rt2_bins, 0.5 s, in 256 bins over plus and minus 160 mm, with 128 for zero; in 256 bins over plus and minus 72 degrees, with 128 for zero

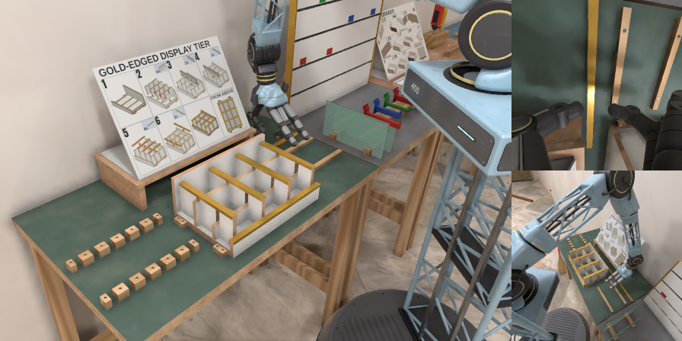R 403 -474 59, -9 15 -98, -60 78 17, 38, tips 0 -33 158, 30 123 158, 0 28 160, -30 123 158. Base. Camera 674 798 768, -15 -82 -55, -99 16 3

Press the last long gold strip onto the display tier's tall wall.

0 129 128 115 128 128 128 219 128 134 127 128 127 128 128 123 126 128 127 128 128 128 128
